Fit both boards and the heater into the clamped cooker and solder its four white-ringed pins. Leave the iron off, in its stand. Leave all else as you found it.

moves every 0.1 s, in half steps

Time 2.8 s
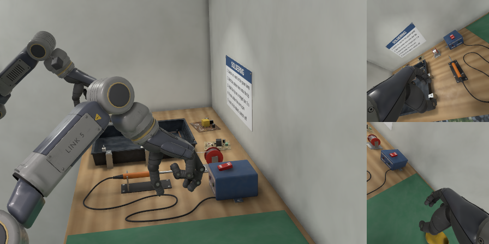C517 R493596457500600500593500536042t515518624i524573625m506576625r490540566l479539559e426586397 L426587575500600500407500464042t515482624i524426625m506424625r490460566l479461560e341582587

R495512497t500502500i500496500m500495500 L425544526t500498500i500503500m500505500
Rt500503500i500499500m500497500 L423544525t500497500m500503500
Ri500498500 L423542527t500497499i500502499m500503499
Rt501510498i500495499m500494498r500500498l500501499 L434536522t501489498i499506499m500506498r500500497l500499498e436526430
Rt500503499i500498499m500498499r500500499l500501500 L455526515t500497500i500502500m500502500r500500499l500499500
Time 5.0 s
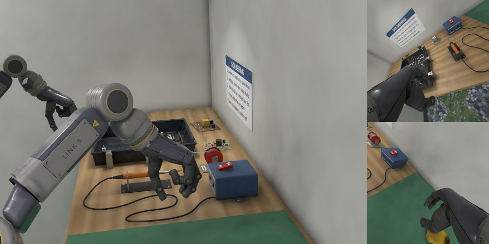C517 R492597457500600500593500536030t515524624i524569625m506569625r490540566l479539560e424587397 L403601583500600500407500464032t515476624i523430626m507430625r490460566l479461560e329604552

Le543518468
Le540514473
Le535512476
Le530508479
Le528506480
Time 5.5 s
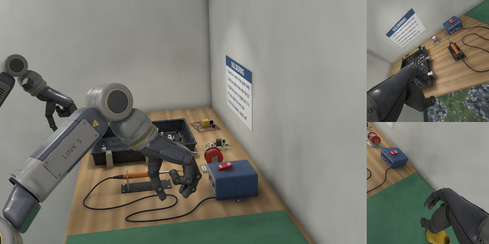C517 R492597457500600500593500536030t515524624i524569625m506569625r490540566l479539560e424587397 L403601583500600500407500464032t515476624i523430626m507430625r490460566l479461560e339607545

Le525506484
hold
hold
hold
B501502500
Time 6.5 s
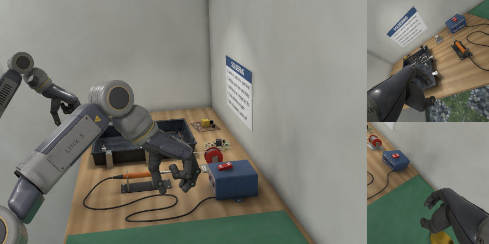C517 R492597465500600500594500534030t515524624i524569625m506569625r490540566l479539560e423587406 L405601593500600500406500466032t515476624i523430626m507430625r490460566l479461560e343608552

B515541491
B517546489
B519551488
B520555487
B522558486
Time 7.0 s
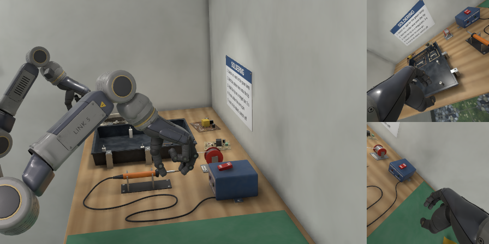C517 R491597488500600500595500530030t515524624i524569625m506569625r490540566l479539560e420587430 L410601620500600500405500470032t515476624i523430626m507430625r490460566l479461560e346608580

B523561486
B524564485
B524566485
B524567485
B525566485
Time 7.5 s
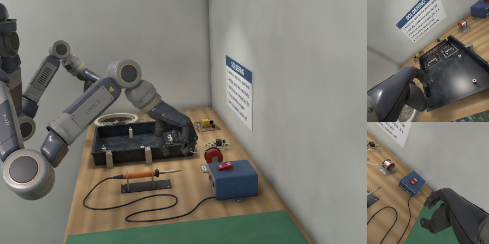C517 R492597518500600500597500524030t515524624i524569625m506569625r490540566l479539560e417587464 L418601654500600500403500476032t515476624i523430626m507430625r490460566l479461560e353608617

B525565484
B524563485
B522561486
B521558487
B520554487
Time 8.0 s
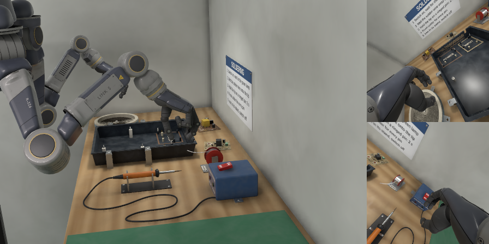C517 R494597546500600500598500519030t515524624i524569625m506569625r490540566l479539560e417587496 L428601686500600500402500481032t515476624i523430626m507430625r490460566l479461560e361608654

B518550488
B516545490
B514539491
B512532492
B510526494
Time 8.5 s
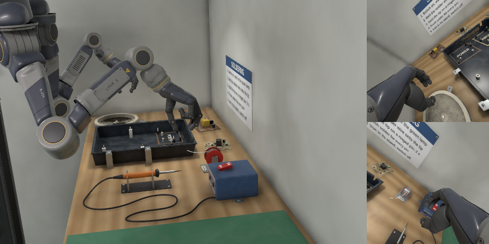C517 R497597564500600500599500515030t515524624i524569625m506569625r490540566l479539560e418587519 L436601707500600500401500485032t515476624i523430626m507430625r490460566l479461560e368608678

B507519496
B504512497
B502505499
hold
hold
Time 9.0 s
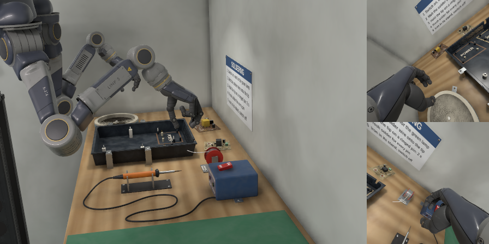C517 R497597568500600500599500515030t515524624i524569625m506569625r490540566l479539560e418587524 L437601710500600500401500485032t515476624i523430626m507430625r490460566l479461560e370608684

hold
hold
hold
R516506488498500506500 L517504496
R535514470498500514500 L541508492500498500500
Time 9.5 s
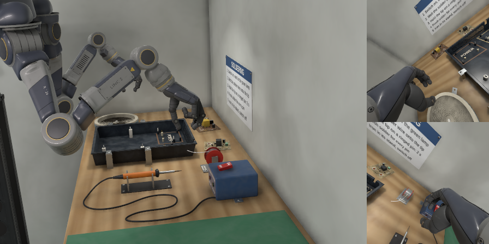C517 R500598566496600499599504515030t515524624i524569625m506569625r490540566l479539560e419587524 L440602710500600500401500485032t515476624i523430626m507430625r490460566l479461560e370608684

R558524451497500520500 L566512486500496500500
R575532441495500526500 L583516482500496500500
R580534438497500528500 L589518482501496498500
R576532439495502526500 L589518484501494498500
R559526449497502520500 L587518483
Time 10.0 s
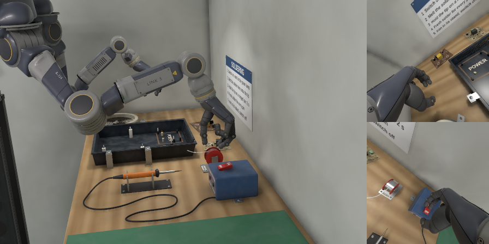C517 R519607550472596496595528513030t515524624i524569625m506570625r490540566l479539560e435573525 L464606705499600500402499481032t515476624i523430626m507430625r490460566l479461560e378605694

R540518465496500514500 L589516482501496498500
R524510477498500508500 L589516482501494498500e555474535
R514504487499500504500 L589518482
R506502493 L591518484499496498500
L591518484499494498500
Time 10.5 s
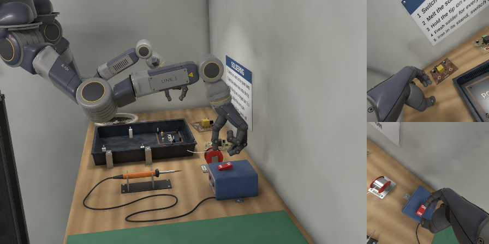C517 R524609545466594495593534513030t515524624i524569625m506570625r490540566l479539560e443566529 L489612701499600500403499477032t515476624i523430626m507430625r490460566l479461560e394598702

L591516482501494498500
L591516482501494498500
L591518484
L586522485501496498500
L563526489
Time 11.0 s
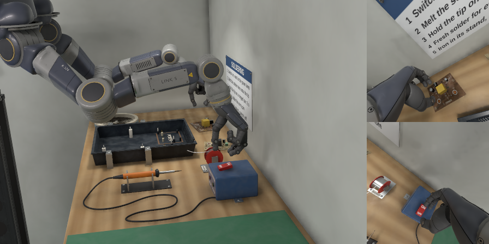C517 R524609545466594495593534513030t515524624i524569625m506570625r490540566l479539560e442566529 L514617696499600500404499473032t515476624i523430626m507430625r490460566l479461560e412588701

L533530494499498498500
R496496501 L511526499499498498500
L500518500e502498501
L498510501
hold
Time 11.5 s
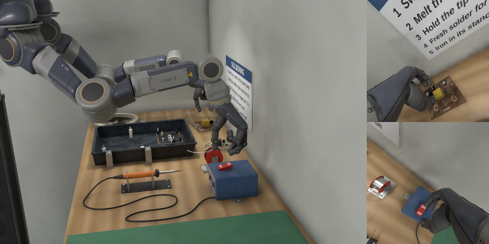C517 R524609545466594495593534513030t515524624i524569625m506570625r490540566l479539560e442566529 L517623695500600500404500472032t515476624i523430626m507430625r490460566l479461560e415586700

hold
hold
hold
R496514501 L496514499
R494528498 L494532498
R494530498 L495542497
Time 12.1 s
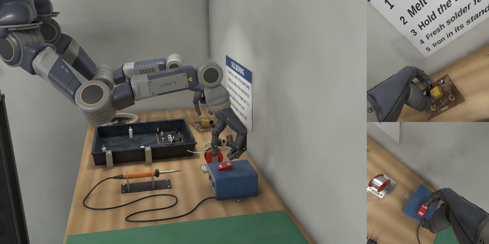C517 R524613545466594495593534513030t515524624i524569625m506570625r490540566l479539560e442568529 L517627695500600500404500472032t515476624i523430626m507430625r490460566l479461560e414587699

R496524499 L496542499
R498520501 L498532499
R498516501 L498520501
R498510501 L498510501
R496508501i500503501 L498506499
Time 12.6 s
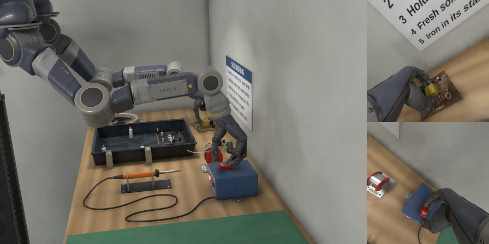C517 R524617545467594495593534513029t515524624i523568625m506569625r490540566l479539560e441570530 L516634695500600500404500472032t515476624i523430626m507430625r490460566l479461560e413589698

hold
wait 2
Ri501503500 Lt500495500i500506500m500504500
Ri501503501
Ri501504501m501501500 Lt500495500i500506500m500505500
Lt500498500i500500499m500504500
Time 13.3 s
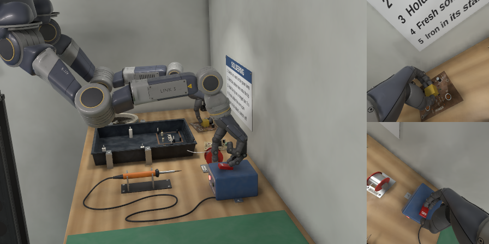C517 R524617545467594495593534513030t515524624i524568625m506569625r490540566l479539560e441570530 L516634695500600500404500472024t515473624i523435626m507434625r490460566l479461560e413589698

Lt501500500m500505500
Ri501504501 Lt501495499i500504499m499501499r500500499
Rm499500500 Lt501488497i500508499m499503498r500500497l500500498
Ri501505501 Lt501481495i499510498m499506497
R497490503e505490497 Lr500500497l500500497
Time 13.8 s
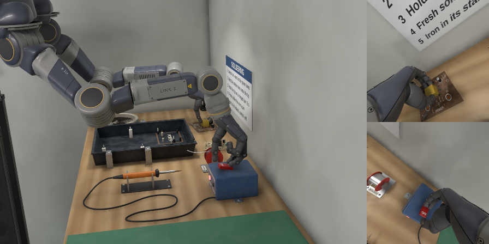C517 R524617545467594495593534513030t515524624i524568625m506570625r490540566l479539560e441570530 L516634695500600500404500472022t515472624i524436626m506435625r490460564l479461558e413589698

R497470505e508482494 Lt502482495i498510498m500507498r500500497
R498454524501502498500i500501500 Li499510497r500500497l501500498
R497454557500504492500i499498499 Lr500500497l501499498
R498468586499504489500i499497499 Lr500500497l501499498
R499490601501504490500
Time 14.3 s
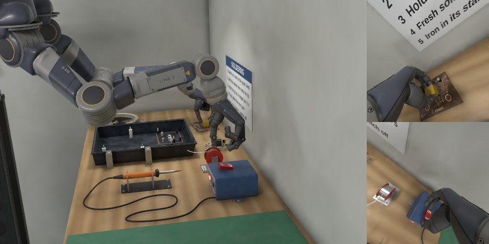C517 R524609556471596496595529511032t515524624i524571625m506570625r490540566l479539560e442569530 L516634695500600500404500472021t514472624i524437625m506435625r490460560l479460555e413589698

R499506605501506488500 L498494501r500499497l500500498
R500510603501506488500e509514536 L498486501
R498510603501504488500e513508537 L499468502l500500498
R499510601501506488500 L498446499
R498510603502506486500 L489430493500502500500r499499499l500499499
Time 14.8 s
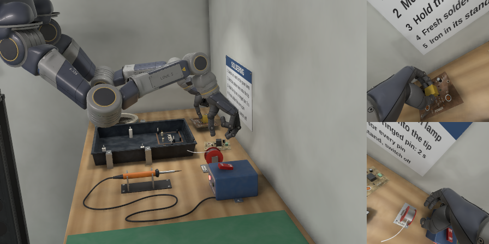C517 R525611585481598498598519506031t515524624i524570625m506570625r490540566l479539560e445573540 L517628695500600500404500472021t514472624i524437625m506435625r490459557l479460552e414588699

R500510603502504486500 L476424481
R500508601499504487500 L458438462500504500500
R499510601499506487500e520494557 L440466445500506500500i498510497r500498499l500499499e473520499
R499510601502506486500 L428490434500508500500
R499508601502506486500 L427498431499508502500
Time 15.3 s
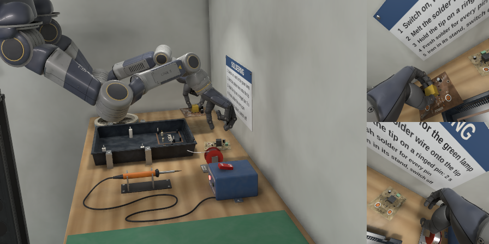C517 R526614613494600499600506501031t515524624i524570625m506570625r490540566l479539560e449573556 L504615684501600500403501476021t514472624i524437625m506435625r490457556l478458551e408592699

R499512601501506488500 L427500431499508502500
R501516599501504488500 L426500433500508500500
R500524579501504490500 L426506433500510500500
R498532547 L430516434499508502500
R497532518501502496500 L446526447499506502500
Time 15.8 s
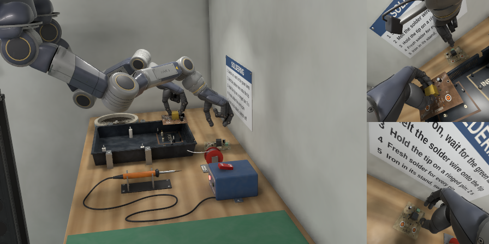C517 R526620636502600499600498497031t515524624i524570625m506570625r490540566l479539560e450572573 L485617666501600500401500484021t514472624i524437625m506435625r490457556l478458551e395602691

R497524503 L469534469e470514488
R499514498 L488534489
L497524497
R498500499 L498512499
L498504501t504482495
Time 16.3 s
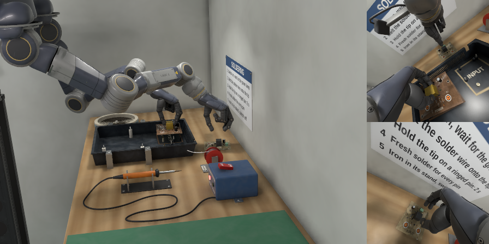C517 R526624637503600500600497497031t515524624i524570625m506570625r490540566l479539560e449573574 L481624661500600500401500485021t514472624i524437625m506435625r490457556l478458551e390604689

hold
hold
hold
hold
R498498499 L499498498
hold
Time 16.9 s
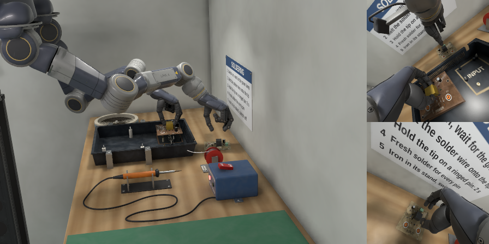C517 R526624637503600500600497497031t515524624i524570625m506570625r490540566l479539560e449573574 L481625662500600500401500485021t515472625i524436626m506435625r490457556l478458551e389604689

hold
hold
R497514497e502498501 L498500499
R495530497 L498504499501498498500
R495542495 L498506499
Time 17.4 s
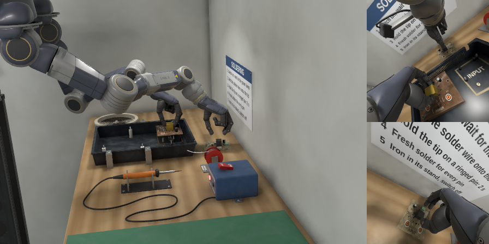C517 R526629636503600500600497497031t515524624i524570625m506570625r490540566l479539560e449574574 L481625661501600500401501485021t515472625i524436626m506436625r490457556l478458551e389605688

R497544497 L498508499
R496534499 L498508499
R496520499 L498508499
R499510498 L498508499t502482495i498511497m500506498
R498504499 L498508499
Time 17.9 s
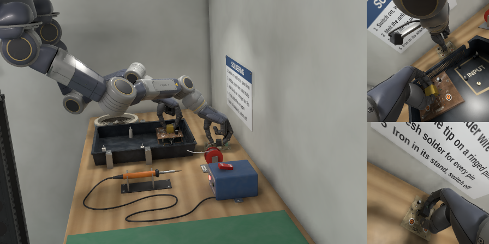C517 R526636636503600500600497497031t515524624i524570625m506570625r490540566l479539560e447576576 L481628662501600500401501485021t515472625i524436626m507435625r490457556l478458551e388605688

R498500499 L498506499
L498504499
L498502499
hold
hold
Rt500503500i500497500m500496500 Lt501487496i499508497m500504498
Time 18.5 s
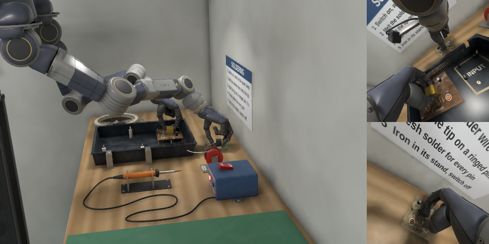C517 R526636636503600500600497497031t515524624i524570625m506570625r490540566l479539560e447576576 L481629662501600500401501485021t515472625i524436626m507435625r490457556l478458551e387605687

Rt500504500i500496500m500495500 Lt500496499i500503499m500502499
Rt500504500i500496500 Lt500501500i500499500m500499500
Rt500504500i500496500m500495500 L497498497t500502500i500498500m500498500
Rt500504500i500496500m500495500 Lt500503500i500496500m500496500
Ri500496500m500495500 Lt500503500i500496500m500496500
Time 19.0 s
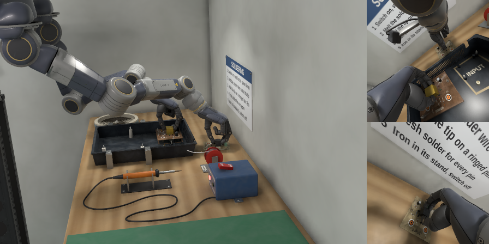C517 R526636636503600500600497497019t515529624i524563625m506563626r490540566l479539560e447576576 L481629661501600500401501485028t515475625i524433626m507432625r490457556l478458551e387605687

Rt500501500i500496500m501500500 L498500499i500496500m500498500r500501501l500500501
Rt500499500i500495500 Lt500501500r500502504l500502504
Rt500504499i500499500m500497499 Lr500501503l500501503
Rt501511497i499497498m499494498r500500498l500500498 Lt500499500r500501502
Rt501518495i499494498m499491497r500500497l501500497 Lr500500502l500500502
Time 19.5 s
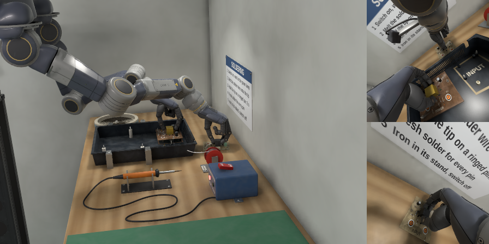C517 R526636636503600500600497497016t515530624i524562625m506561625r490540565l478539559e447576576 L481629661501600500401501485031t515476625i524430626m507431625r490458559l478459554e387605687

Rt501518495i499493498 Lm499499500
Ri499492498r500500497l501501497 L498498499r500500502
Rm500492496r500500497 L496498499r500500502l501500501
Rm500491496l501500498 L496496499
Rr500500497l500500498 L496492499i500501500r500501503l501500501
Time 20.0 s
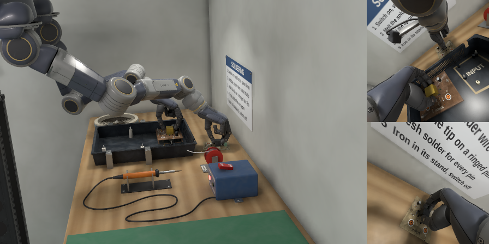C517 R526636636503600500600497497015t515531624i524561625m507561625r490540561l479540555e447576576 L481629661501600500401501485031t515476625i524430626m506430625r490459562l478459556e387605687

L498484499r500501503l500500502
Rr500501497l500500498 L498470501r500501503
L492456508501500502500
R498490499m499492497r500501498l500501498 L476450529500504506500r500500501l500501501
R498478499 L461454554499506512500
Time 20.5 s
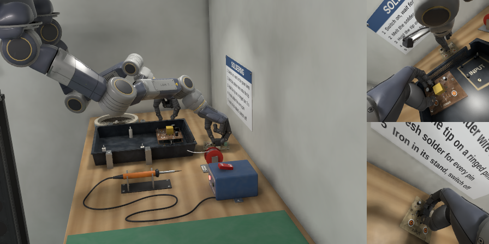C517 R526635636503600500600497497015t515531624i524561625m506561625r490541558l479540552e447576576 L477619666498600500401498486030t515476625i524431626m506430625r490460566l478460558e389604689

R498454499 L450472572500508516500
R492434498r500501499l500501499 L445490577500512516500l501501501
R475424493500496500500e510490470 L442498578500512516500e473500516
R452430487500494500500e503500455 L442500580499510518500
R426456481500492500500r499501499 L444500580499510518500
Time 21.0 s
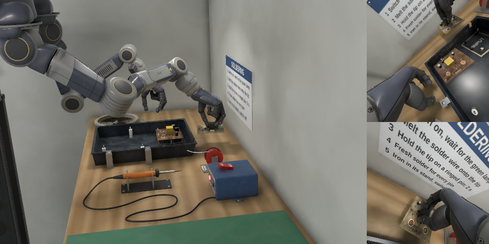C517 R519618635504600500600496500015t515531624i524561625m506561625r490542556l478542551e449575568 L462617688481598500402482496030t515476625i524431626m506430625r490460566l479461559e382605693

R407484478500488500500 L444498579499510518500
R399498476499486502500 L444498579499510518500
R397502475499488502500e459540450 L444502579500512516500
R400510478499488502500e456538455 L445510577500512516500
R408522480499488502500e452540463 L448520571500510516500
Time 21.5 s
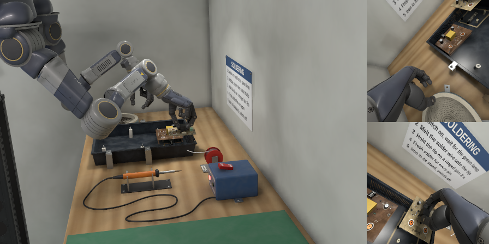C517 R492618628504600501599496511015t515531624i524561625m506561625r490542556l478542551e438586554 L446618709466594502406466506030t515476625i524431626m506430625r490460566l479461559e378604697

R438534486499492502500e459532475 L465530547501506511500
R471540492 L484536523
R490532497500498500500 L496530507501500502500
R496520499 L498518499
L499506498
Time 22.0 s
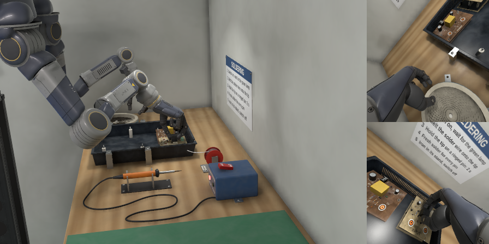C517 R486626627504600501599496514015t515531624i524561625m506561625r490542556l478542551e431592550 L443626714462593503408462508030t515476625i524431626m506430625r490460566l479461559e375605695

R499500498
hold
hold
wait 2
R498504499498498499500 L499516498
R498508499496498499500 L499532498
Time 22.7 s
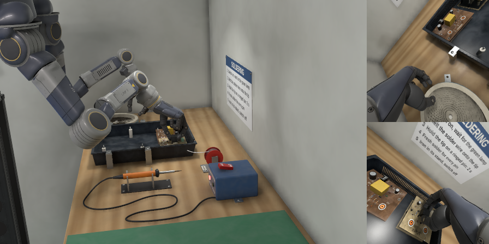C517 R487627627504600500599496515015t515531624i524561625m506561625r490542556l478542551e431592550 L443628714463593503408462508030t515476625i524431626m506430625r490460566l479461559e375605694

R498508499 L499542498
R498508499 L499544498
R498510499 L499534498
R498510499 L499520498
R498508499 L499510498
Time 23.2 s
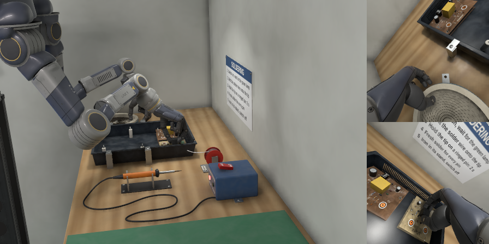C517 R487630627504600499599496515015t515531624i524561625m506561625r490542556l478542551e430593551 L443637714463593503408462508030t515476625i524432625m506430625r490460566l479461559e373607689

R499508498 L499506498
R499506498 Li500499500
R498506499501500498500 Li500498500
Li500497500
hold
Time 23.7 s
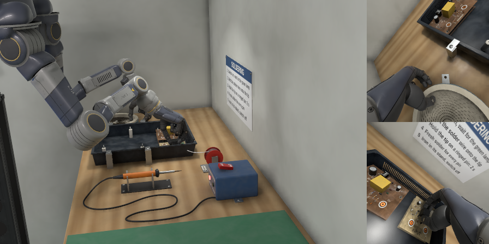C517 R487631627505600499599495515015t515531624i524561625m506561625r490542556l478542551e429593550 L443637714463593503407463508030t515476625i523432625m506431625r490460566l479461559e372607689

Li500497501
Li500497501m501500501
Rt501512497i499494498m500493498 Lt500495500i500501501m501503501
Rt500504499i500498499m500498499 Lt500494500i500503501m500504501
R496502499t500499500i500501500m500501500 Lt500494500m500505500
R494500498t500498500i500502500m500502500 Lt500495500i500505500m500506500
R492498498t500497500i500503500m500503500 Lt500495500i501505500m500506500
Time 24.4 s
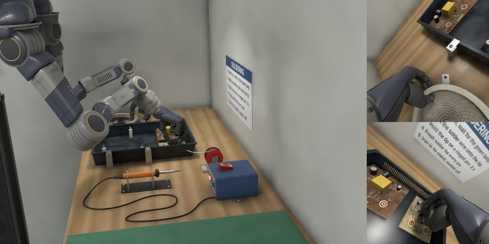C517 R486631627505600499599495515019t515529624i524563625m506563626r490542556l478542551e429593550 L443638714463593503408463508017t515469625i523438625m507437626r490460566l479461559e372607689

R494494498t500496500i500504500m500504500 Lt500495500i501505500m500506500
R496486499t500496500i500507500m500507500r500500503l501498502 Lt500494500i500505500m500506500
R498468499t500497500m500505499r500499504l501498505 Lt500492499i499500500m500501499
R497450495500502500500i500503500r500498507l500499504e521484499 Lt500491499
R493440480500512500500r500500504l500499503e519484497 Lt501489497i499505499m499506498
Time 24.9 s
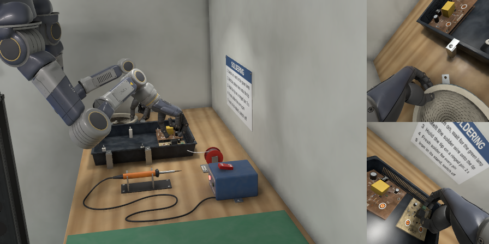C517 R485623626505600499599495513031t515525624i524570625m507570625r490541561l478540555e431592550 L443637714462593503408462508014t515467626i523439626m507439626r490460566l479461559e373607689

R489442464502524501500i500499500m500499500r500501503l500500502e509492496 L498500499t502480493i499512497m499512496r500500498l500499498
R483464452501532502500r500500502 L498492499t503471487i498517494m499517493r500500497l501500497
R481486445499536502500r500500502l501500502 L498480499t504469486m499517492
R482498444500536500500 L498456499500500500500r500500497l501500498
R482500444500536500500r500500502l500500502 L499432496501500504500r500500497l500500498e518484544
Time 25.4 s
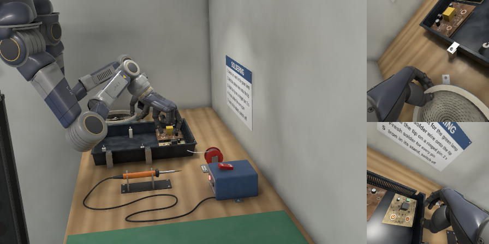C517 R481617613504600499598496482030t515525624i524569625m506569625r490542564l479539558e428594548 L443631714463593503408463508010t515466625i525442626m506441626r490460562l479461556e373606691

R480500441500536500500r500499501l500500502 L502414484501502504500l500500498e527478555
R480500441499536502500r500499501 L506412469501504504500r500500497l500500498
R482500444501538502500 L514440439501506504500
R482500444502538501500e481510495 L519472412499508504500r500499497l500499498
R482500444500536500500 L520490398499510504500
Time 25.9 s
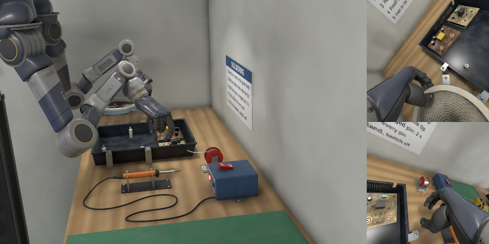C517 R477617597503600499586497449030t515525624i524569625m506569625r490541566l478539560e421597547 L447616699461592505409461513010t515466625i525442626m506441626r491459558l479460553e380603698

R480500441499536502500 L522496398501510502500
R482498444499536502500 L522498400501510502500r499499498l500499499
R485498448500534500500e447532536 L519498402499510502500
R485498448502534501500e422548571 L519498402499510502500
R479502447500536500500e425538575 L521498402499510502500m499517491r500498499l500499499
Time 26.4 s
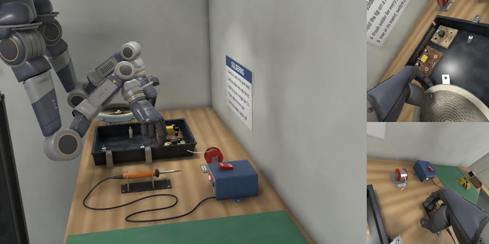C517 R472616582501600500564499423030t515525624i524569625m506569625r490541566l478539560e409605554 L453616672462592510411460522010t515466625i525442626m506441626r490458556l478459552e389602695

R479502445500536500500e442524563 L521498404499510502500
R481500445500534500500e459514553 L520496408500510500500
R483500446499534502500e471508546 L520498408500510500500
R483500448499534502500e479504542 L520498408499508502500
R481500447500534500500e484502539 L518500408499508502500
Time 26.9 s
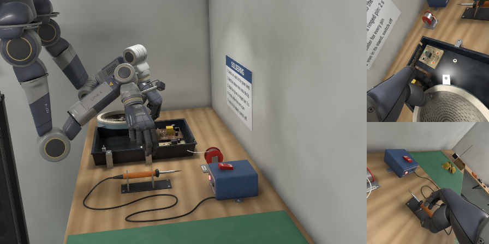C517 R468617568500600500536500407030t515525624i524569625m506569625r490541566l478539560e397608568 L459616646463592513413460530010t515466625i525442626m508441626r490457556l478458551e403598691

R482500444500536500500e488500538 L518506406499510502500
R482502450500532500500e494498531 L516516424499508502500
R487504463500524500500e497498518 L510528453500504500500
R491508479500514500500e498500508 L503530480500502500500
R494512492500508500500e495500503 L497522495
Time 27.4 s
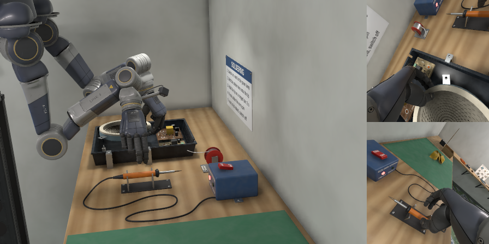C517 R465618558500600500515500401030t515525624i524569625m506569625r490541566l478539560e395608574 L463623632464592515415461534010t515466625i525442626m508441626r490457556l478458551e410596685

R497510497 L498510501
R498504499 L498502501
hold
hold
hold
L498496501501500504500
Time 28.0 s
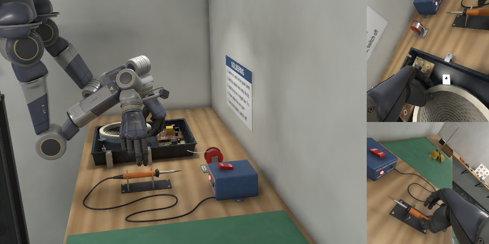C517 R465619558500600500514500401030t515525624i524569625m506569625r490541566l478539560e394608574 L463624632464592515415461534010t515466625i525442626m508441626r490457556l478458551e409597685

Lt505470487r500503501
Lt504475490m498513493
Lr500503501
Lm498513494r500503502
Lt503474490
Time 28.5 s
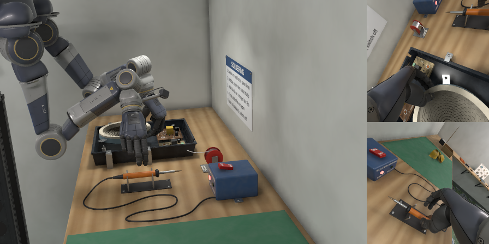C517 R465619558500600500514500401030t515525624i524569625m506569625r490541566l478539560e394608574 L463624632463592515415460534010t515467625i525443625m507441626r490461557l478458551e409596685

hold
hold
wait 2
L498498499
hold
hold
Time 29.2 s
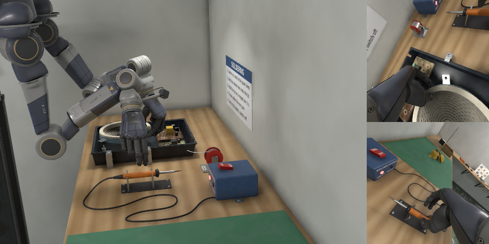C517 R465619558500600500514500401030t515525624i524569625m506569625r490541566l478539560e394608574 L463624632463592515415460534010t515467625i525443625m506441626r490462558l478458551e409596685

R496514499 L502502501500498500500
R496530499 L504508501
R496540499 L502514501
R496540501 L498514499
R498530501 L498510501
